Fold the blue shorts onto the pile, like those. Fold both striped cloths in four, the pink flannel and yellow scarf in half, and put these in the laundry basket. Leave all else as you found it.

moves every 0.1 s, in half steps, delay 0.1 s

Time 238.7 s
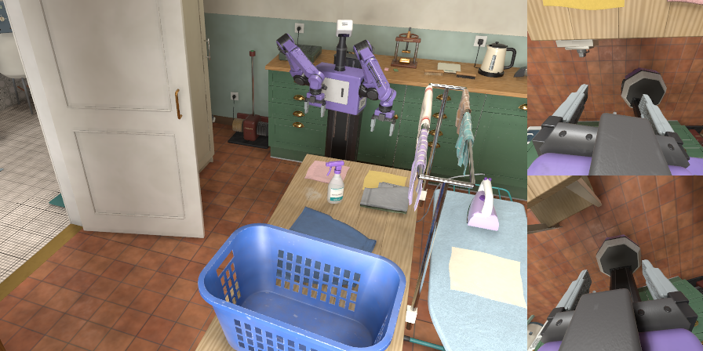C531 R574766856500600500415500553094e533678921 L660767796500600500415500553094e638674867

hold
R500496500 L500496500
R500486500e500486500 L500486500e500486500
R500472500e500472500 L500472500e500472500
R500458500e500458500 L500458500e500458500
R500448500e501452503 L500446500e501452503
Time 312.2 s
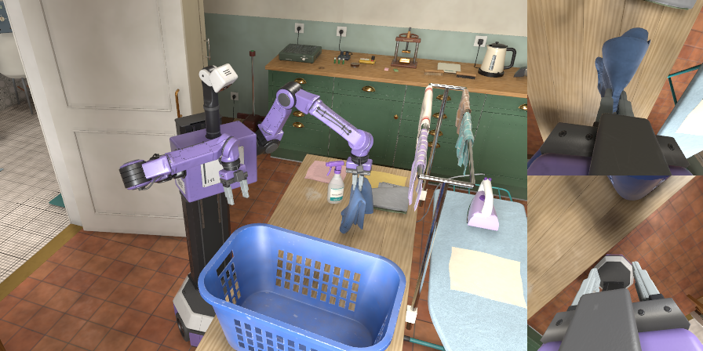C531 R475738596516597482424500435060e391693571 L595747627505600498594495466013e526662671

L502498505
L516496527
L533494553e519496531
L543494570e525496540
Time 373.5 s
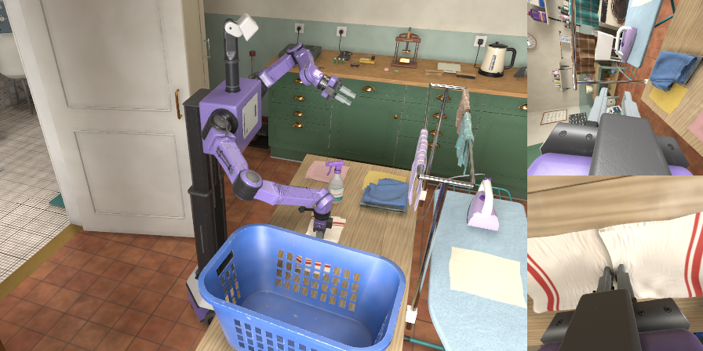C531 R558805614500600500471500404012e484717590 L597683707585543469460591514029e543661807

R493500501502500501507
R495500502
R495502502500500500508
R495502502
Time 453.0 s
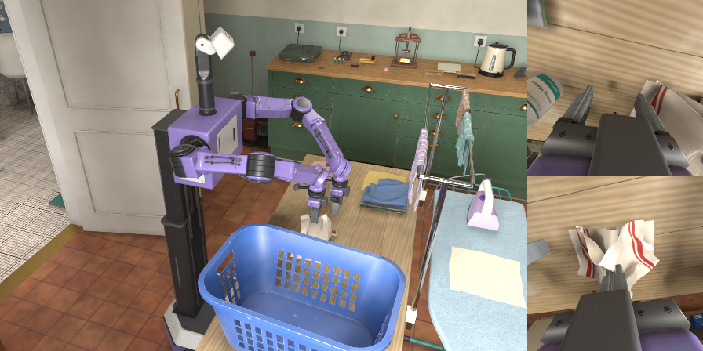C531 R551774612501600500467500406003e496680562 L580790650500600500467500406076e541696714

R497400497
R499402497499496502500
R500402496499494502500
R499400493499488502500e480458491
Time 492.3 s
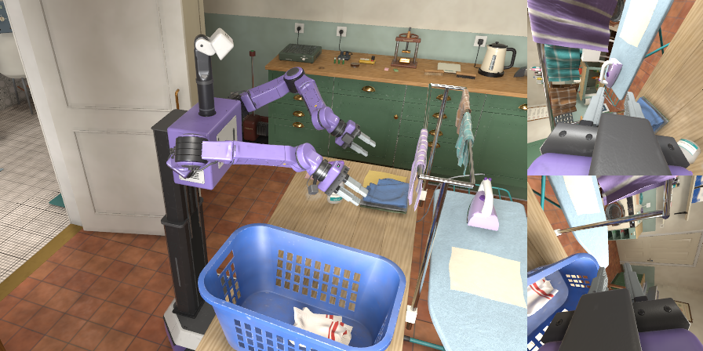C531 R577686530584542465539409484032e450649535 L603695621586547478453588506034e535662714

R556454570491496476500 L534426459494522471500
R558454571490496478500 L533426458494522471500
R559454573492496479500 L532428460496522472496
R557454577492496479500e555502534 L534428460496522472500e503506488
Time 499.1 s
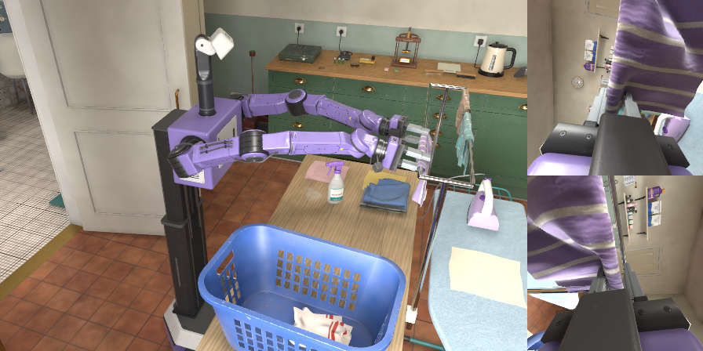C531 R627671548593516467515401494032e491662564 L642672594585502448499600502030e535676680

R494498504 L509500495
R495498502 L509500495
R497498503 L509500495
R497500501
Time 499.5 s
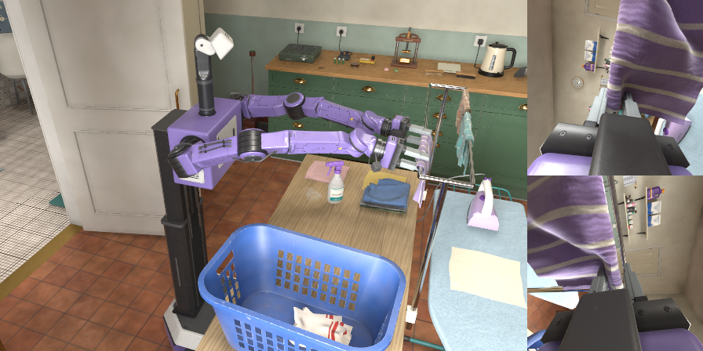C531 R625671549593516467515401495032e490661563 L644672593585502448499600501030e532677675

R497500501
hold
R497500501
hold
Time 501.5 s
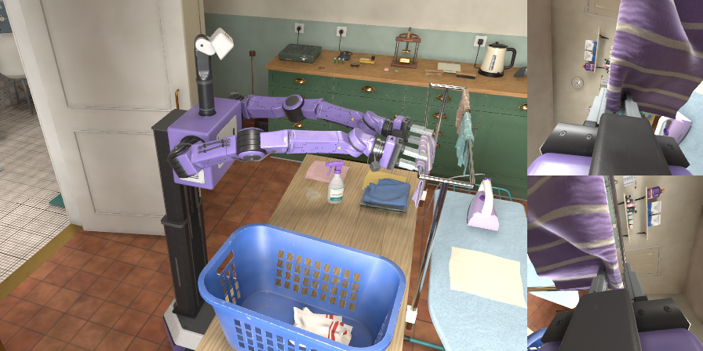C531 R625670549593516467515401494032e490660563 L644672592585502448499600501030e532678674

hold
hold
hold
hold
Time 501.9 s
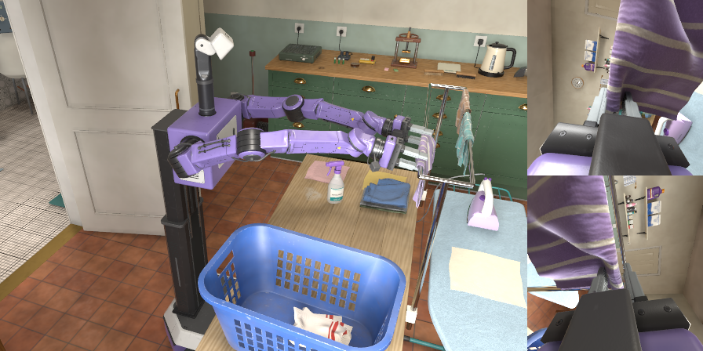C531 R625670549593516467515401494032e490660563 L644672592585502448499600501030e532678674

L500496500
L497492501
L494490504
R500500500500500500497 L490490507e506474529
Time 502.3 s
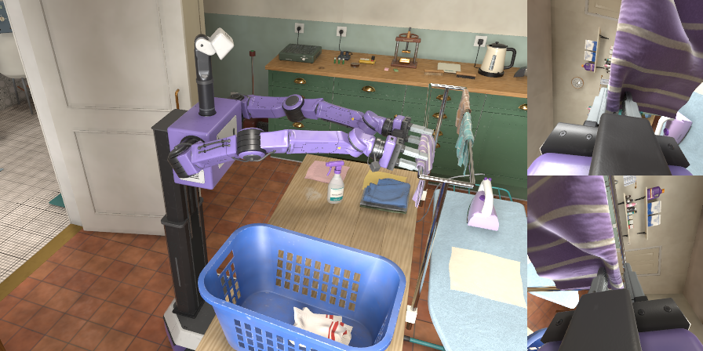C531 R625671549593516467515401494032e490660563 L644671592585502448499600502030e533677675

R499500502500500500496 L487494509e508472535
L487498509
L490500507
hold
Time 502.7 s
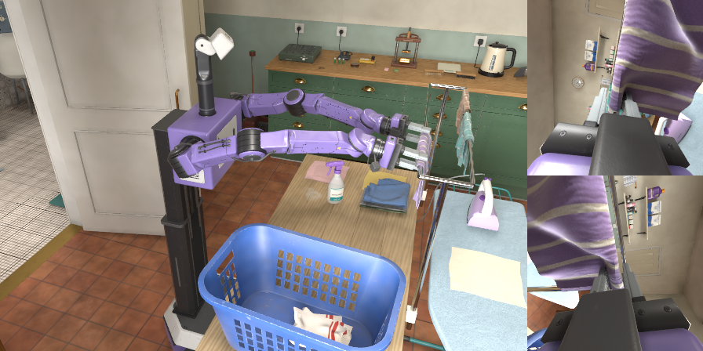C531 R625671549593516467515401494028e490660563 L642670594585502448499600501030e534673681

hold
R501498498500500500497 L498500499500500500497
R500498500500500500496 L498498499500500500496
hold
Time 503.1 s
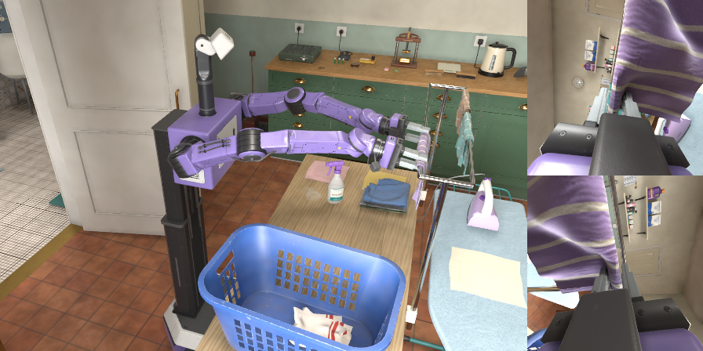C531 R625671549593516467515401494024e490660563 L641670594585502448499600501026e534672681

R499500502498500499497 L499500502500502500497
hold
R500500500500500500497 L500500500500500500497
hold
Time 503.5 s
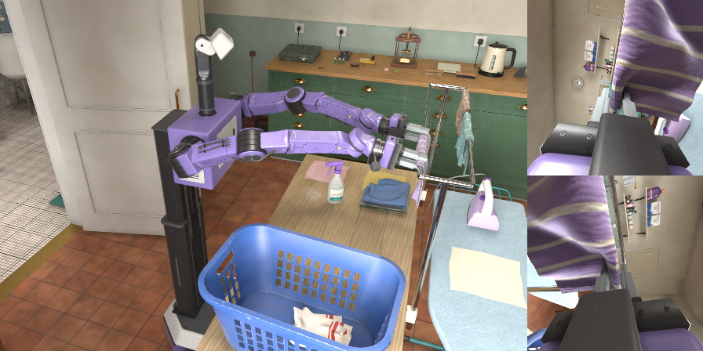C531 R625671549593516467515401495018e490660563 L641670594585502447499600501020e534672681

R498498499501500498497 L500498500500500500497
hold
L499496502498500499497
R500498500500500500500
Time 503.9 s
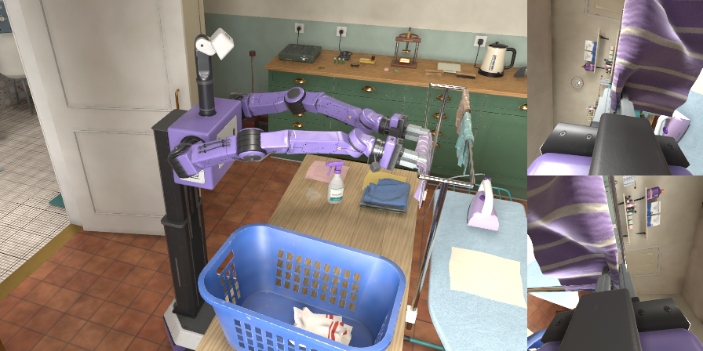C531 R625671549593516467515401495017e490660563 L641670594585502447498600501017e534672681

hold
L500496500500500500496
L500496500500500500509
hold
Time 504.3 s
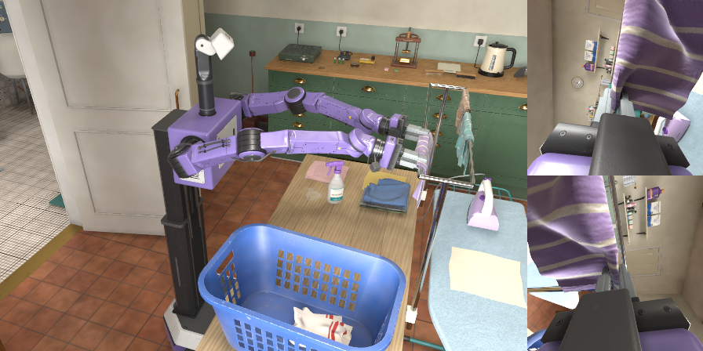C531 R625671549593516467515401495017e490660563 L641670594585502448498600501017e534672681

L499496502501500498500
hold
hold
hold
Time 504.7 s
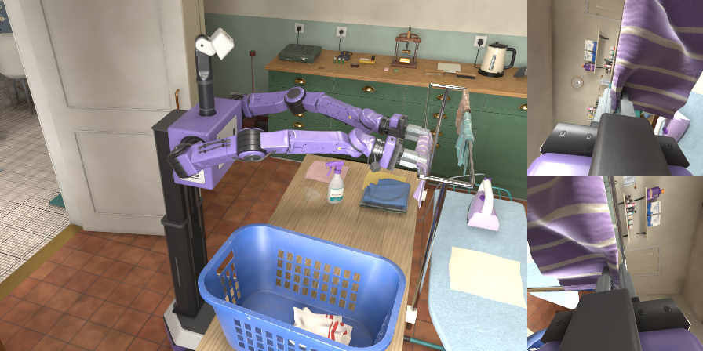C531 R625671549593516467515401494017e490660563 L641670594585502447498600501017e534672682

hold
hold
hold
hold
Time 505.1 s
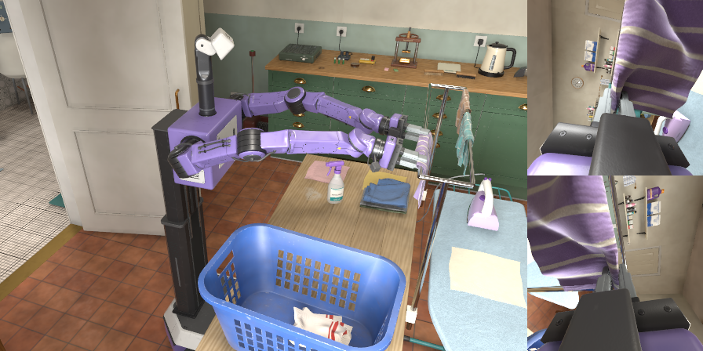C531 R625671549593516467515401494017e490660563 L641670594585502447498600501017e534672682

hold
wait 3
R498498499
L497496501
R496498500 L495496502
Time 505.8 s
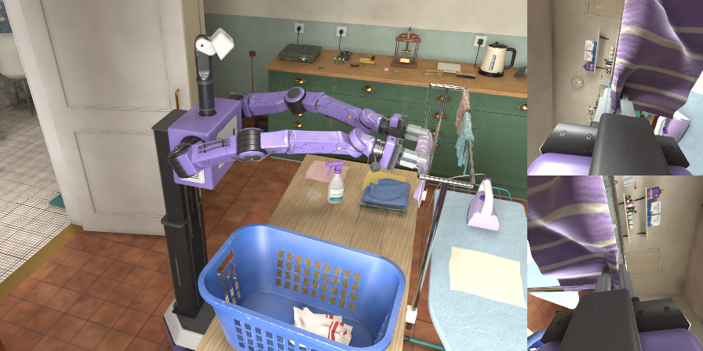C531 R625671549593516467515401494017e490660563 L641670594585502447498600501017e534672682

R493496501 L492496503
R488496503 L489496504
R485496504 L485496504
R484494506 L483496503
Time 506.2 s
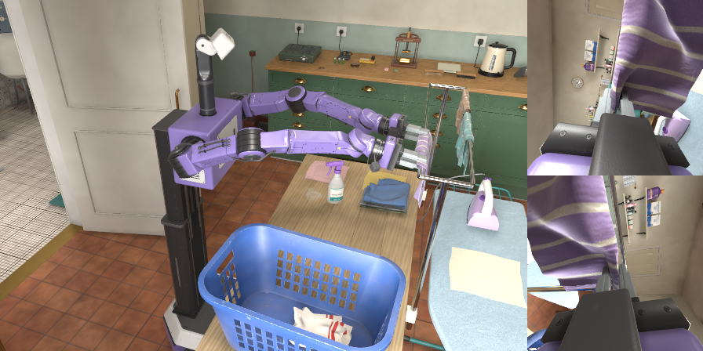C531 R624671549593516467515401495016e488659562 L641670595585502448498600501017e535671684

R484494506 L482496505
R484494506 L485496504
R484494506 L485496504
R486496507 L485496504
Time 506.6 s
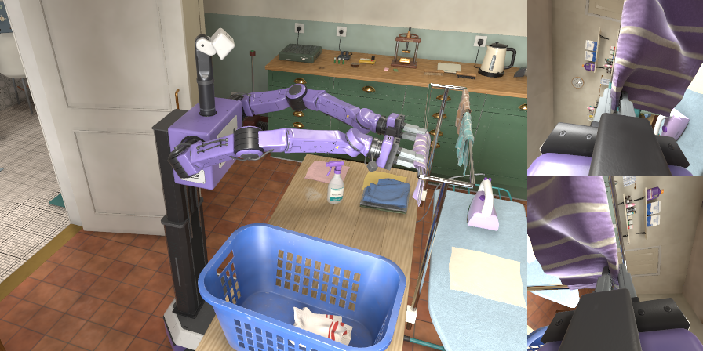C531 R622670550593516467515401495016e487657560 L639670595585502448498600501017e536670687

R486496507 L484496506
R486494507 L484496506
R487494505500500500497 L486496507
R488496503 L489498504500500500497
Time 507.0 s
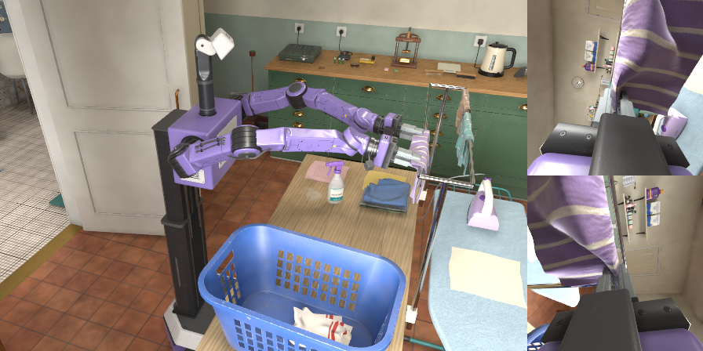C531 R620670551593516467515401495015e485656559 L636670596585502448499600501016e536669690

R490500502500500500497 L491502500500500500496
R492500503 L495502502500500500509
R492500503500500500497 L492500503
hold
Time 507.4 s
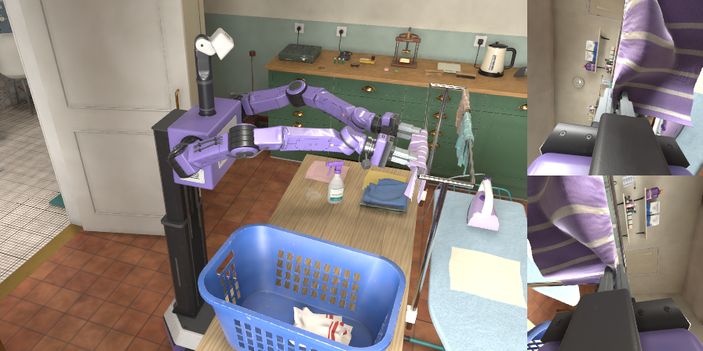C531 R618669551593515467514401495004e484654558 L635670596585502448499600501016e536669692

L497498503500500500497
L500500500500500500496
hold
L501500498500500500497
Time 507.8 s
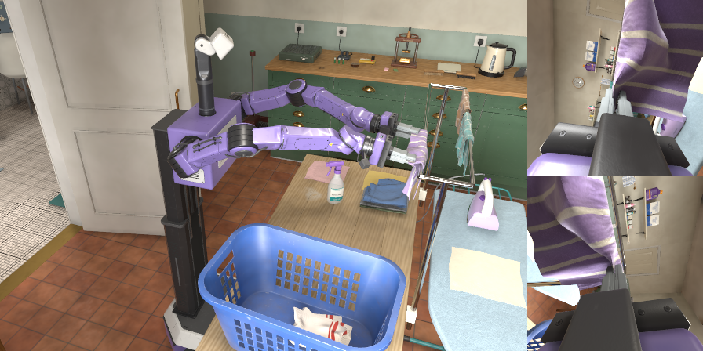C531 R618669551593516467515401495003e483654558 L634670597585502447499600501011e536668692

hold
L498500499500500500497
hold
hold
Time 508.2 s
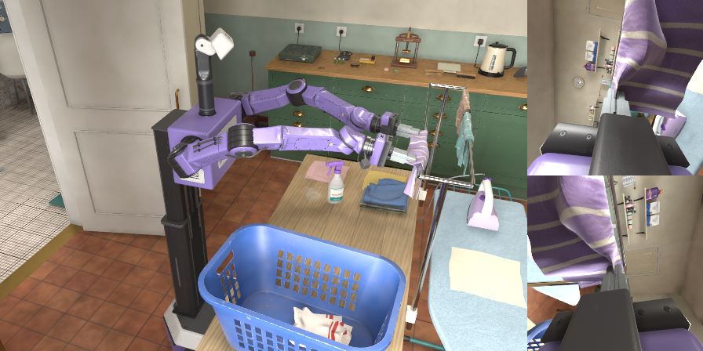C531 R617669551593516467515401495003e483654558 L634670597585502448499600501003e536668692

L500500500
hold
L499500502500500500509
hold
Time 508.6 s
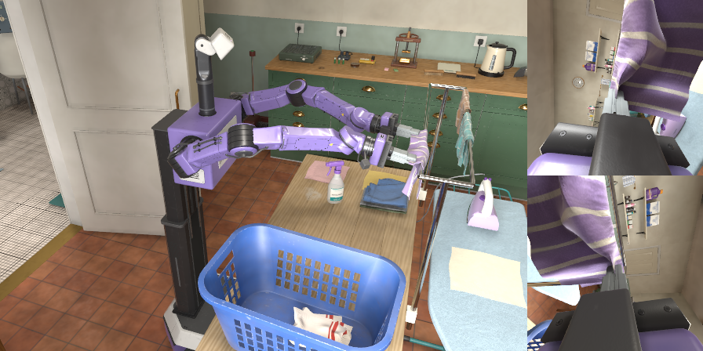C531 R618669551593516467515401494003e483654558 L634670597585502447499600501003e536668692

hold
hold
hold
L500498500
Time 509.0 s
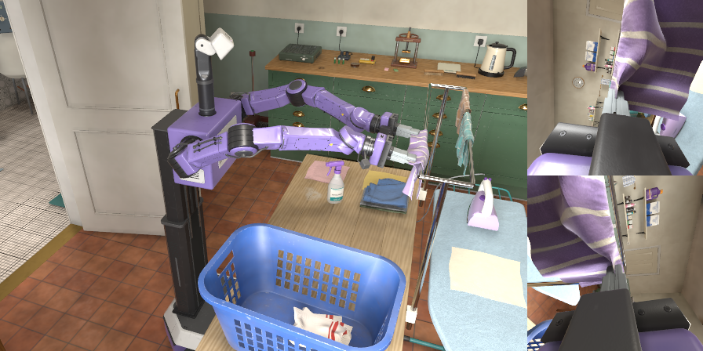C531 R618669551593516467515401495003e483654558 L634670597585502447499600501003e536668693

hold
hold
L500500500
hold
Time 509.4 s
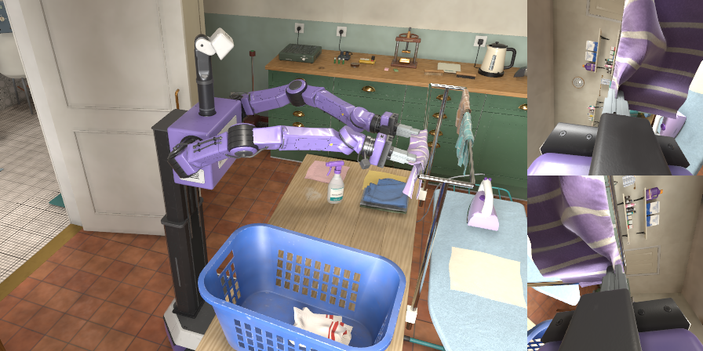C531 R618669551593516467515401494003e483654558 L634670597585502448499600501003e536668692

hold
hold
hold
hold
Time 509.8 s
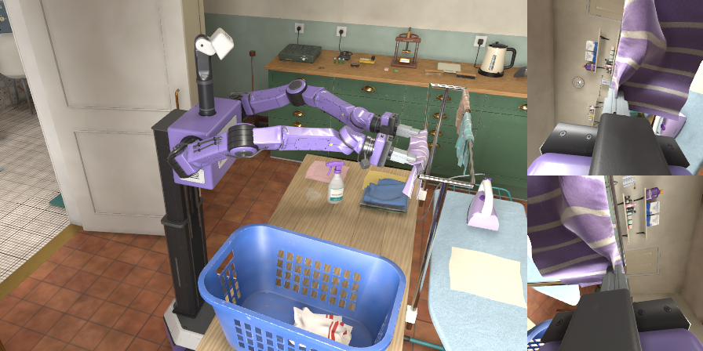C531 R618669551593516467515401494003e483654558 L634670597585502448499600501003e536668692

hold
hold
hold
hold
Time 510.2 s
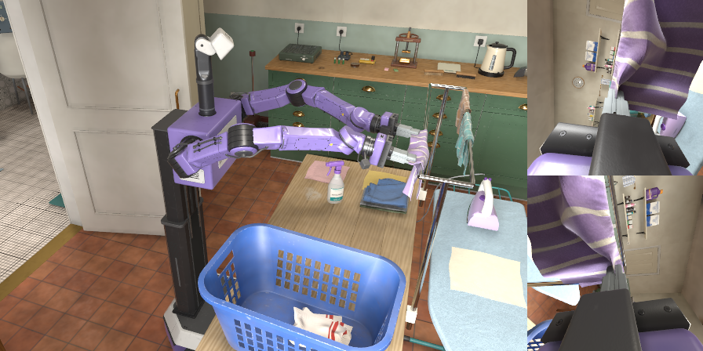C531 R618669551593516467515401494003e483654558 L634670597585502447499600501003e536668692

hold
hold
R489474504500500500497 L488472503501500503507
R479450508 L477446507503500508500
R466430511 L466426513504500511500
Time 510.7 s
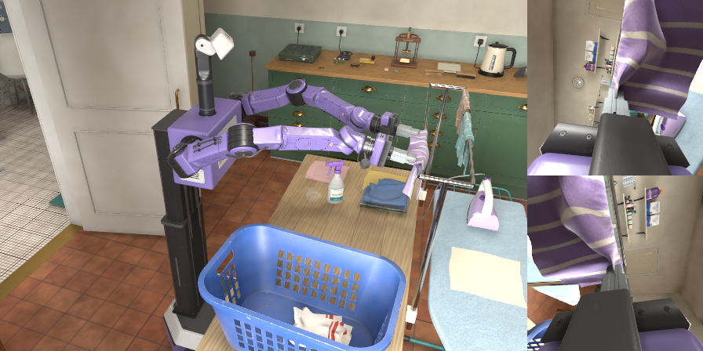C531 R617667551593516467515401494002e482652558 L633667597585503447498600501003e535664693

R459426517500500500507e466466493 L458424514504500511500
R457424517 L455424517503500508500e477446522
R457428517 L455426517503500508500e478452525
R453434520 L453434520504500511500
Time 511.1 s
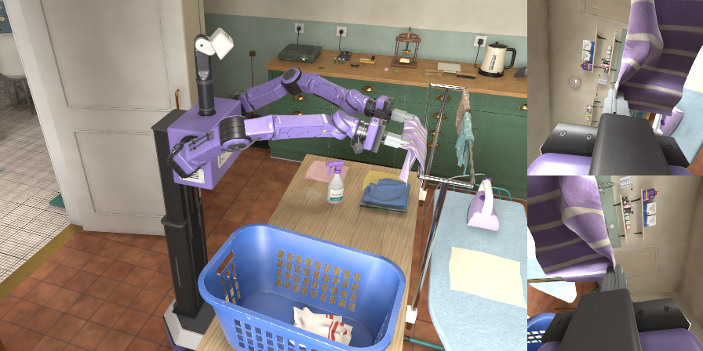C531 R609653554593515467514401495002e475645557 L625653600585509448492600504003e530654697

R446440526501500503500 L445440523504500511500
R432450533502500505500 L432450533504500511500
R424462540503500508500 L423462539504500511500
R425494543503500512500 L424494544506500516500e477472564
